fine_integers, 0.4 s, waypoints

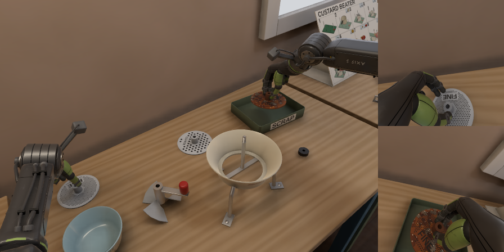R 656 -425 106, 8 19 -98, 92 -40 0, 13, tips 15 33 124, 24 61 125, 6 61 125, -10 42 56, -22 42 51. L 750 226 56, 10 -24 -96, -92 -40 0, 40, tips 15 -20 125, 24 -74 125, 7 -74 125, -10 -40 66, -21 -39 60. Base. Camera 161 183 590, 67 -39 -62, -55 -83 -7
65581,-42507,10552,-25257,-16526,-2588,1304,1454,3286,12386,2360,6113,12516,568,6067,12502,-1007,4217,5601,-2197,4189,5071,75018,22615,5589,24897,-16336,3326,3951,1536,-1962,12451,2386,-7422,12541,671,-7403,12518,-986,-4015,6579,-2101,-3875,5989,0,0,0

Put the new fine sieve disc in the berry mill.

67102,-44754,8114,-26017,-15620,-2700,0,1616,4497,12032,2252,5397,12285,571,5492,12196,-1019,4236,5591,-2142,4146,5093,75003,22615,5590,24887,-16333,3330,3943,1543,-1969,12452,2387,-7414,12542,674,-7397,12521,-989,-4011,6581,-2068,-3881,6002,1,-11,-3
